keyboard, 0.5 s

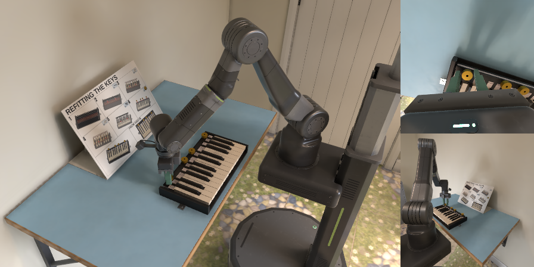R -100 943 919, 4 100 3, 5 -3 100, 31. Base. Camera 1004, 1 63 78, 100 -1 0

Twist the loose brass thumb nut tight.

> k2 q59 l1
